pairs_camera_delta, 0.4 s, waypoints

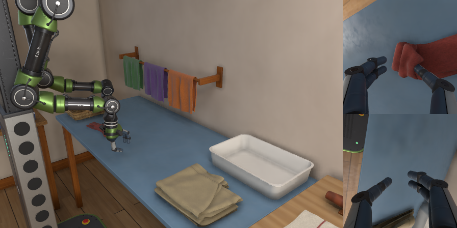R -232 151 1470, 29 62 73, 42 -77 48, 34, tips 0 -26 146, 12 25 146, -12 25 146. L -372 67 1837, 10 99 5, -29 -1 96, 56, tips 0 37 146, 12 -36 147, -12 -36 147. Base. Camera 811, -3 -93 -38

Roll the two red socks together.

R: position x=+0 y=+0 z=+0 grip=+1 thumb thumb_x=+0 thumb_y=+0 thumb_z=+0 index index_x=+0 index_y=+0 index_z=+0 middle middle_x=+0 middle_y=+0 middle_z=+0 | L: position x=+11 y=+17 z=-8 rotation rx=+26.4 ry=-7.6 rz=+5.8 grip=+10 thumb thumb_x=+0 thumb_y=+5 thumb_z=+0 index index_x=+0 index_y=-5 index_z=+0 middle middle_x=+0 middle_y=-4 middle_z=+0 | base forward=+0 left=+0 turn_left=+0.0
